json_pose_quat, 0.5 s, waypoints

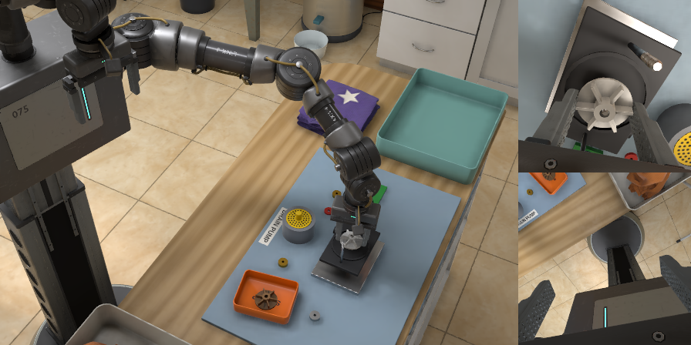R 315 38 1473, 0 0 -100, 0 -100 0, 110. L 591 473 948, 0 0 -100, -87 -49 0, 54. Base. Camera 1213 -418 2281, -51 47 -72, 69 73 -1
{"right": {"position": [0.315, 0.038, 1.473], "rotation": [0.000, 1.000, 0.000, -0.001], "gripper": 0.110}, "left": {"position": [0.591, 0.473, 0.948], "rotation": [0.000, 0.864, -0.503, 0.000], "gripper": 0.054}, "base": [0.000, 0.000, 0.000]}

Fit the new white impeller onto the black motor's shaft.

{"right": {"position": [0.314, 0.038, 1.474]}, "left": {"position": [0.591, 0.473, 0.944], "rotation": [-0.001, 0.864, -0.503, 0.000], "gripper": 0.045}}
